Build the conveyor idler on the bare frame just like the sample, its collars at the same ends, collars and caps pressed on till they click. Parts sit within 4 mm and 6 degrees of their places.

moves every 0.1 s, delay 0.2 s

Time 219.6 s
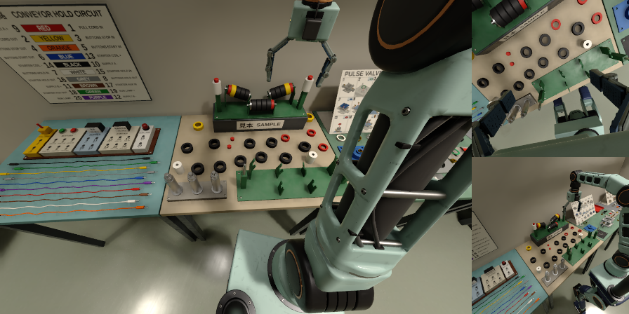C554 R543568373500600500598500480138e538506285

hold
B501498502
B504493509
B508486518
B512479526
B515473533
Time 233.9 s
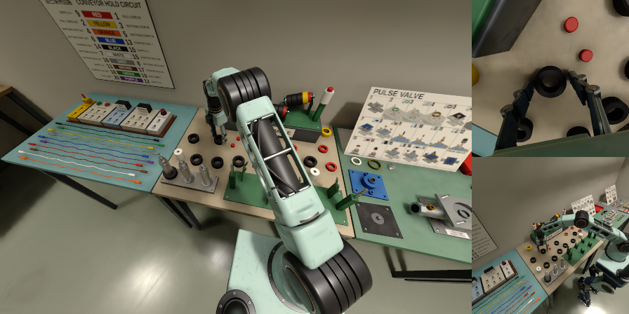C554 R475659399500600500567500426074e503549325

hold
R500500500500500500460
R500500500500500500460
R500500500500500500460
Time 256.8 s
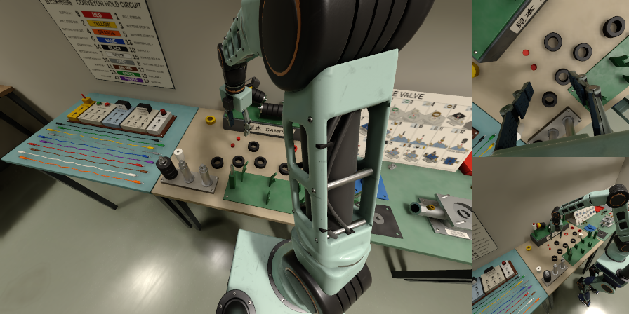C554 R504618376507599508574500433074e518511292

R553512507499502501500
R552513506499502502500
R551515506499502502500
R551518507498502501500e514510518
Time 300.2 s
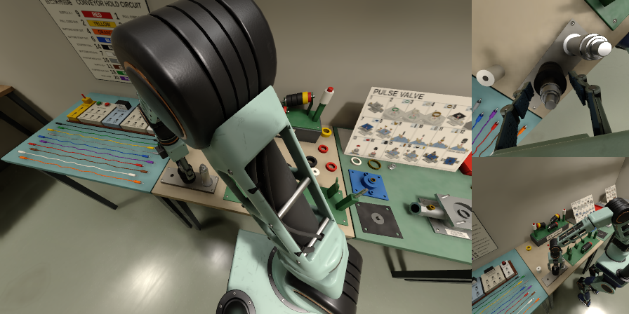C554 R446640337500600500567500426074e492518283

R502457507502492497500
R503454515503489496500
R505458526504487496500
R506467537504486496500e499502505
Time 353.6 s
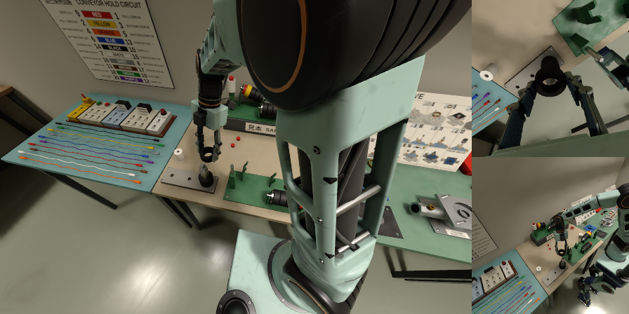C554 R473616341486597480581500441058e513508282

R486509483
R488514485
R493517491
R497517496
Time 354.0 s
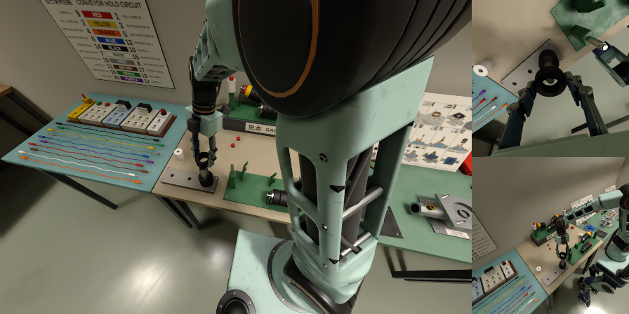C554 R468618335486597480581500441058e513508280

R499515499
R500514500
R500513500
R500515500
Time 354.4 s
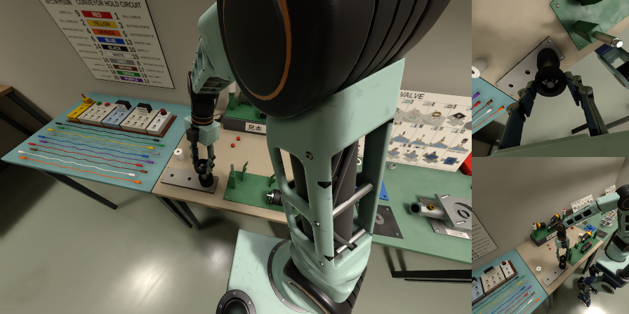C554 R467626333486597480581500441058e511509281

R500522500
R500528500
R500523500
R501515500e492505504
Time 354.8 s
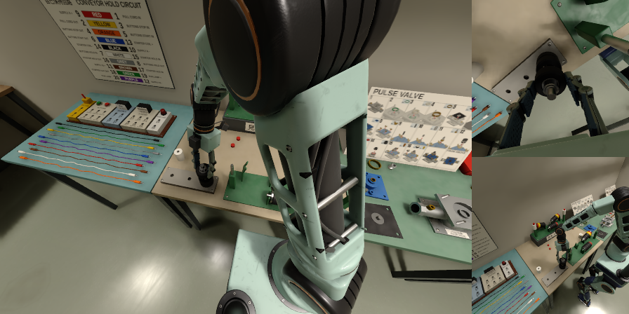C554 R467634333486597480581500441058e508511285

R500507500
R500502500
hold
hold
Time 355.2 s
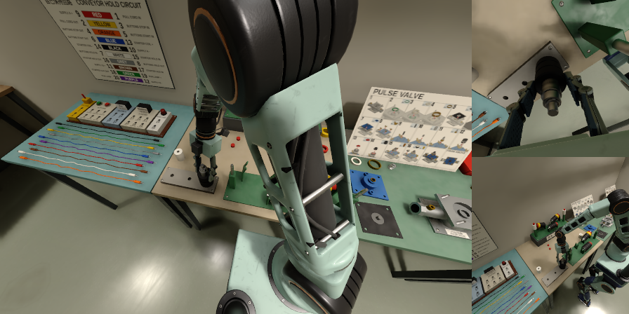C554 R467640333486597480581500441058e505514287

R500501500500500500515
hold
hold
hold
hold
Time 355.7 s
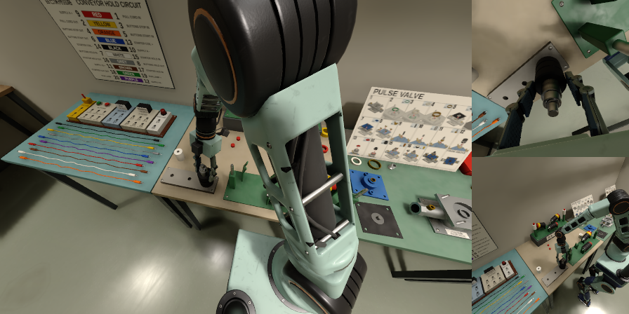C554 R467640333486597480581500441065e505514287

hold
R499495500
R498485499
R496473498
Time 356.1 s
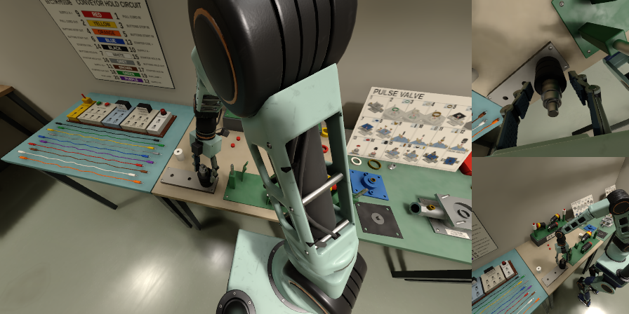C554 R467640333486597480581500441074e505514287

R494461497
R498455498
R507452501
R519454505500498499500
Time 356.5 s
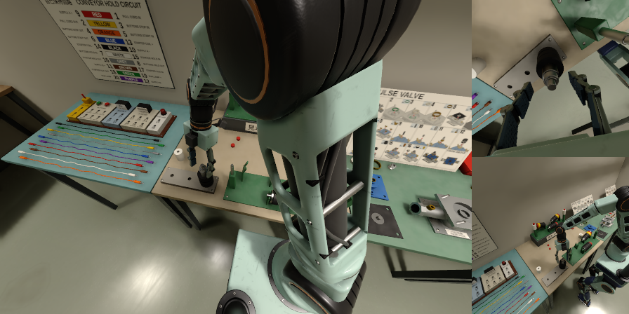C554 R465626332485597480581500441074e508510282

R530460509500495499500
R539467512500492499500
R544475514500489498500
R548480516501487498500
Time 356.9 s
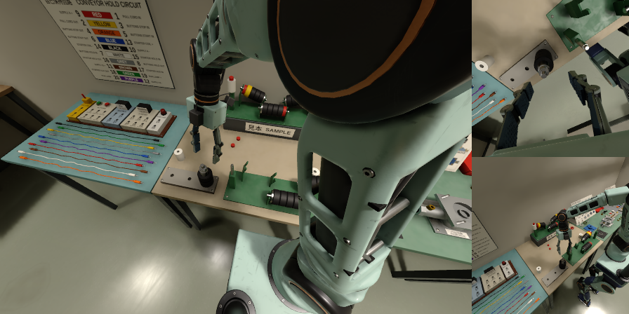C554 R475607335487597480584500445074e517505276

R548485516501487498500
R549489516501488497500
R549492517501488497500
R549495518501488498500
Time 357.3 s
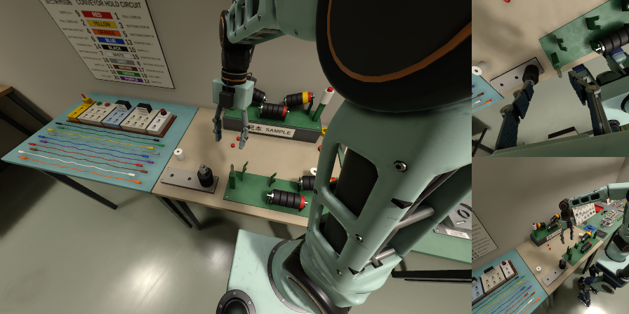C554 R496599342493598480593499462074e524504275

R550497518501488498500
R550498518502487498500
R550500518502487498500
R550502519502487498500e501504513
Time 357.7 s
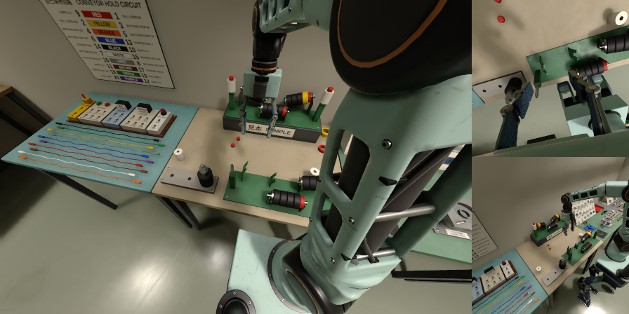C554 R518596350499598481598497480074e526504278

R550503519502487498500
R548504519502488498500
R550505519502488498500
R549507520502487498500
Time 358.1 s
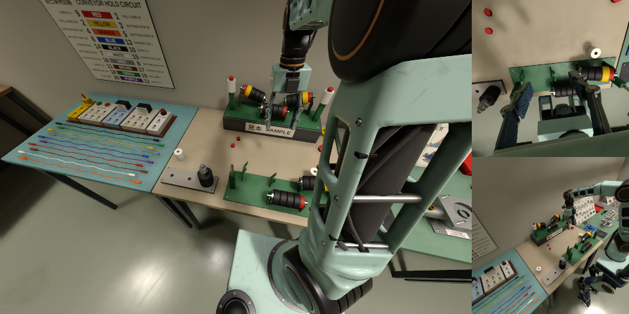C554 R540597359504599485600495500074e528506284

R549508520502487499500
R548509520503488499494
R549510521503488499500
R547511521503487499500
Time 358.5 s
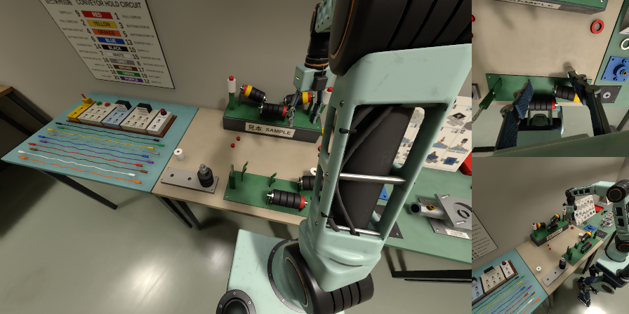C554 R562600368508599488598494519074e532509293

R547513521503487499500
R546514521503488499500
R546515522503488499500
R544517522503487499500
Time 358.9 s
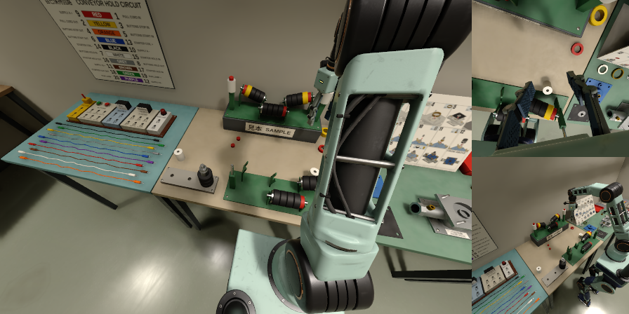C554 R583606377510599494593493537068e539515302

R544519523503487499500
R543521524503488499500
R542523525503488500500
R539525525503488500500
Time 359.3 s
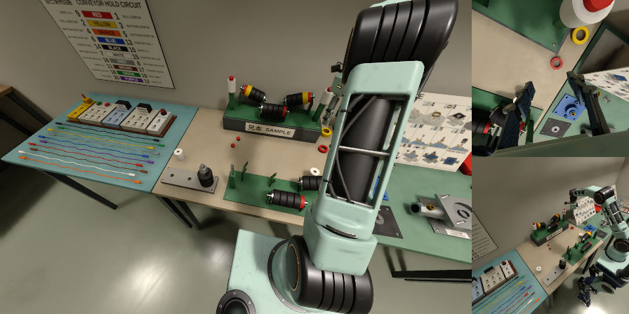C554 R603613387512599499584490553068e550523312

R537528526503487500500
R532532527503487500500
R527536528503488500500
R519541528504488500500
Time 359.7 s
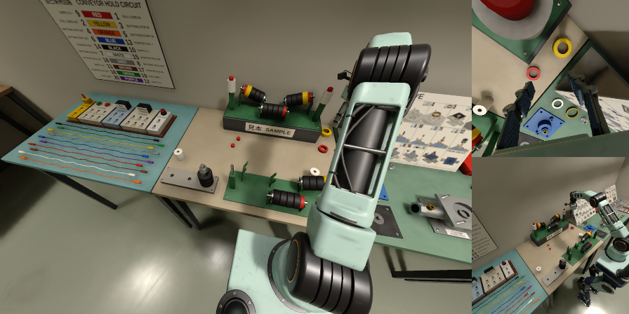C554 R620625398511599504572489568068e563538322

R508544527504488500500
R499540524503489500500
R492532518502493500500
R491519510501497500500
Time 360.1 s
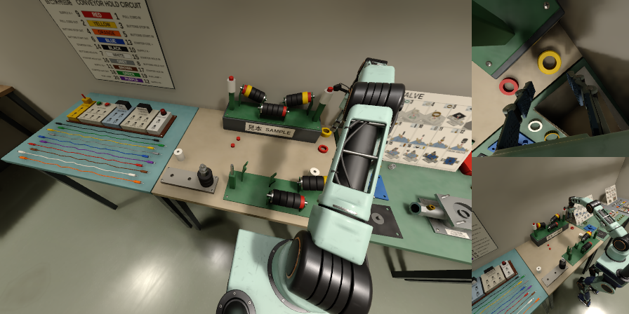C554 R627643409509599510559487580068e574557328

R495508504
hold
R500500500501500500500
hold
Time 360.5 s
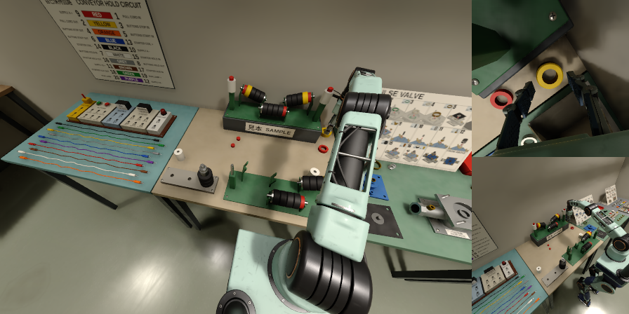C554 R624650413508599511555487582068e575564331

hold
hold
R499510502
R499520503
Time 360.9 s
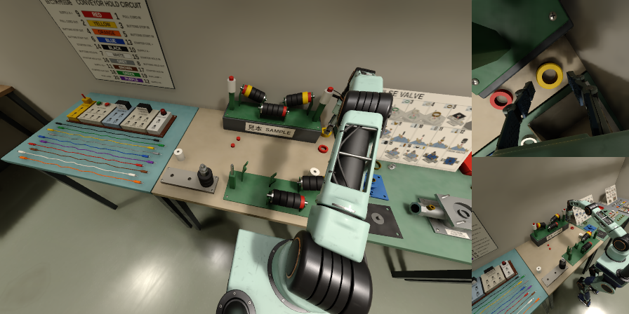C554 R624650413508599512555486582068e575563331

R500523503
R501516503
R501508502
hold
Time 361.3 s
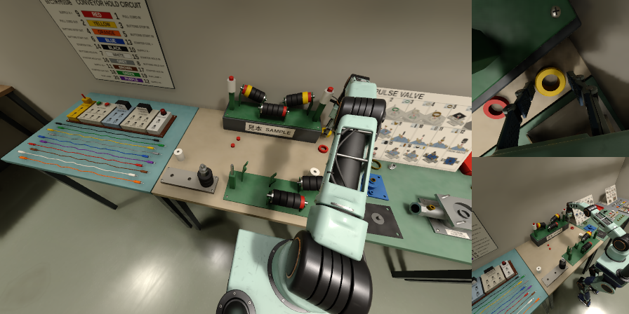C554 R624658414508599511555486582068e575568332

hold
R500499500500500500460
R500499500500500500460
R500500500500500500460
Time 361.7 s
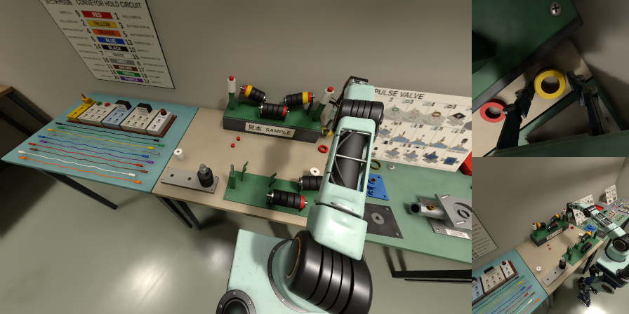C554 R624659414508599512555486582068e576570332

R500500500500500500460
R500500500500500500490
R500500500500500500490
R500498499500500500490
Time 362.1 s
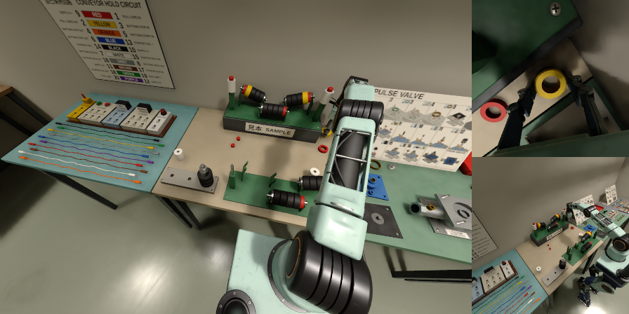C554 R624659414508599512555486582059e576570332

R500491497e495491500
R499481493
R495467485
R492457477
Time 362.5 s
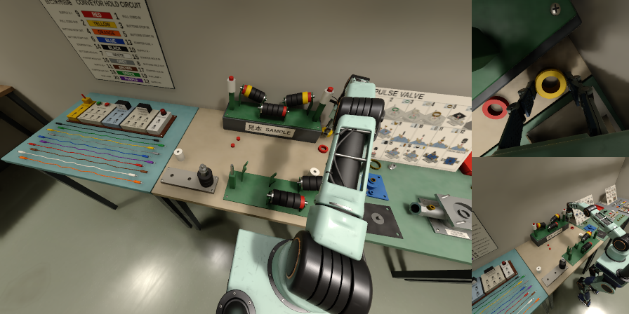C554 R624656413508599512555486582058e575568332

R486455472499503500500
R481456471499508500500
R475459472499512500500
R470462472499514501500
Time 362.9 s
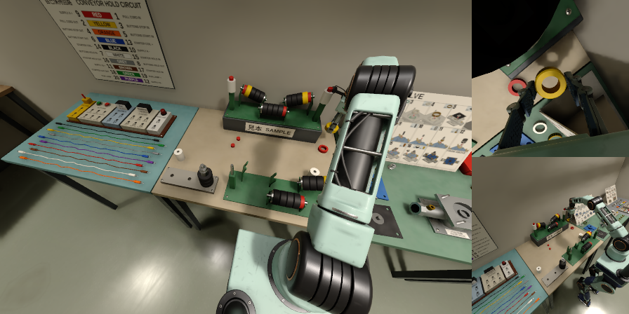C554 R620639403509599512558485580058e569547326

R465466473499515501500
R461469473499515501500
R457474475499515500500
R455477476499516500500
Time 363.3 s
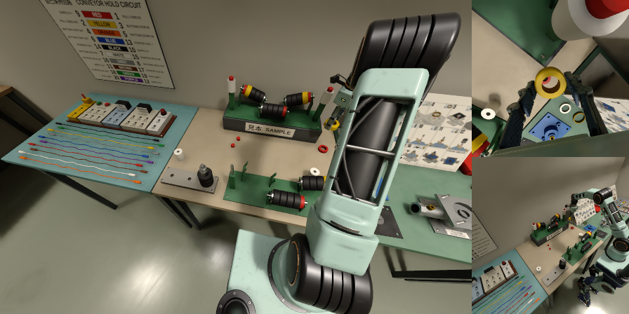C554 R606622391511599511573485566058e556527315

R454481478498515500500
R451483479499515501500e471483476
R449487480499516501500
R447489481499516500500
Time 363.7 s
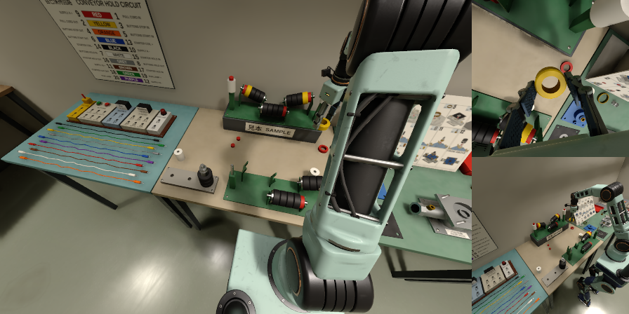C554 R587613381513599508586485548058e543515302

R448491482499515500500
R448493482499515501500
R447495482499515501500
R446496483499515500500
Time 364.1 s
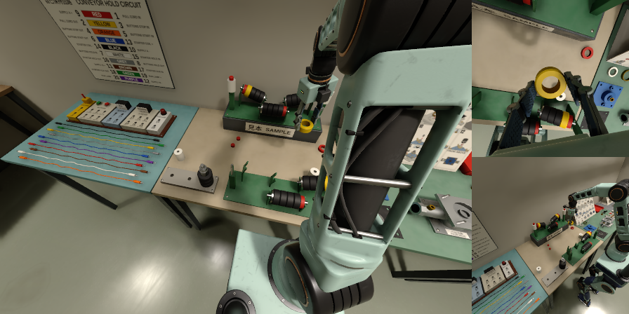C554 R564608372514599504595485527058e533508291

R446498484500515500500
R446500484500515501500
R447501484500515501500
R448502485499515501500
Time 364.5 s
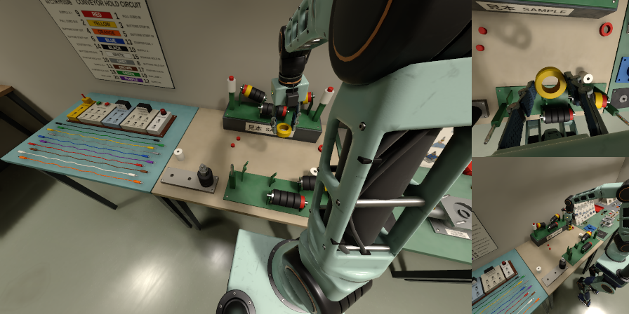C554 R541607364515599501599485505058e528505282

R446503485499516501500
R446504485500515500500
R447505484500515500500e482502497
R448506485500515501500
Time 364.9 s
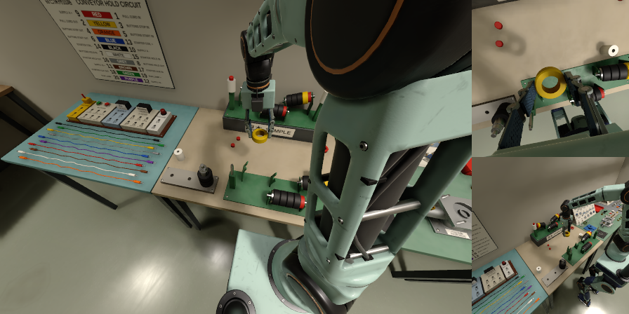C554 R517608357514599497597486482058e523505279

R448507485500515501500
R448508484500515500500
R449509482500515501500
R450509481500514501500
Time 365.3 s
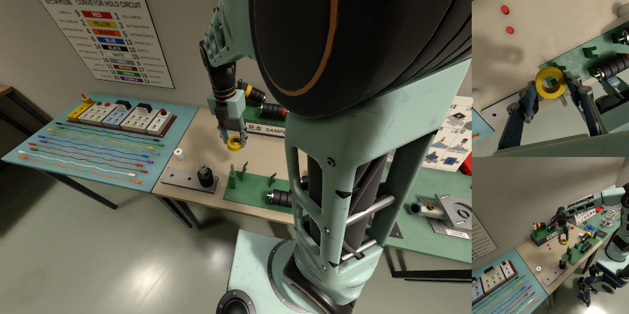C554 R494611350513599494591485460058e515507278

R461508484500511501500
R472507487500508500500
R485503493500504501500
R496501498
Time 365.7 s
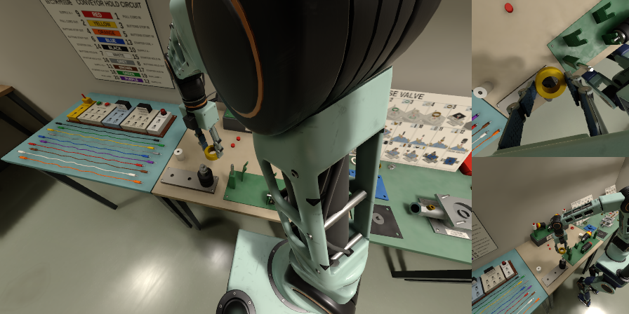C554 R475615342512599492581486444058e507509278

R501500500
hold
hold
R494501493
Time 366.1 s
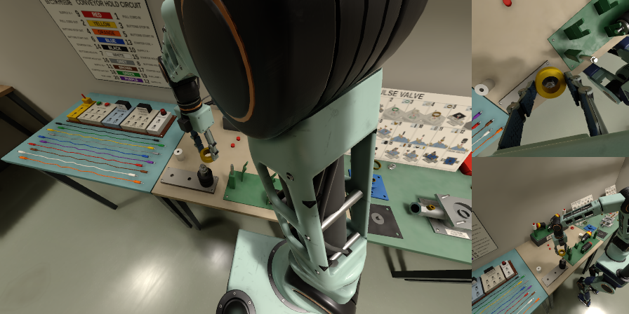C554 R472615341511599492580486442058e506510278

R488503486
R486509483
R488514486
R493517491
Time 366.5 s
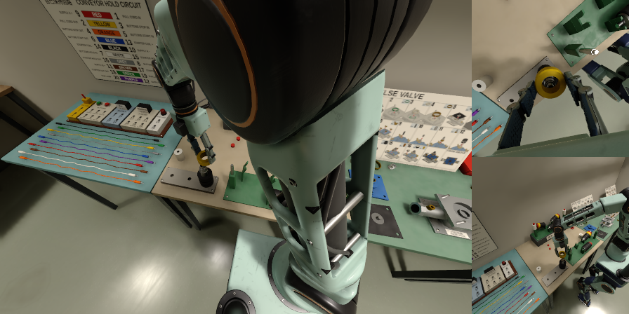C554 R469617337511599492580486442058e505509277

R496517496
R499515499
R500513500
R500514500
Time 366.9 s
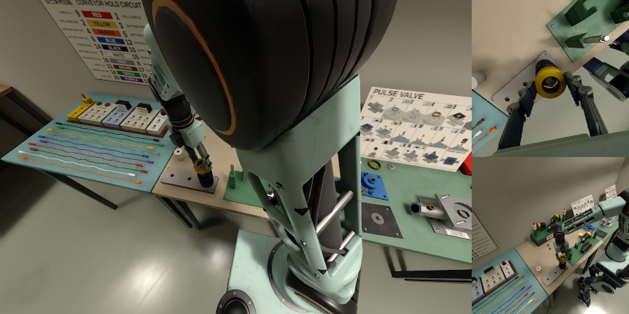C554 R466624333511599492580486442058e503511277

R500516500
R500515500e491505502
R500512500
R500507500
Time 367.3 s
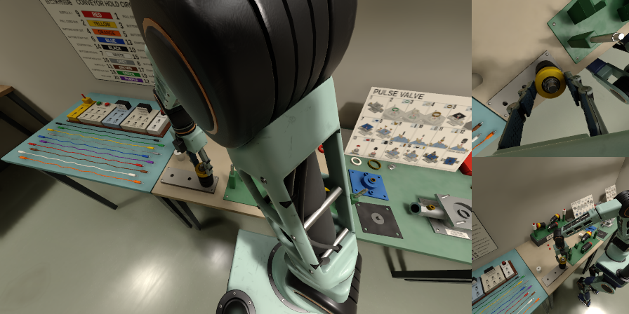C554 R466630333511599491580486442058e500512278

hold
hold
hold
R501502500500500499516
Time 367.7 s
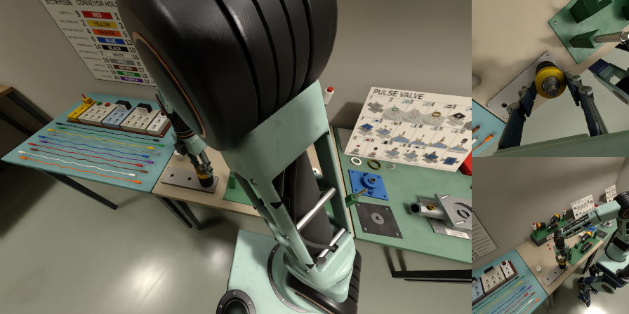C554 R466633333510599492581487442058e498513279

hold
hold
hold
R500498500
R500492502
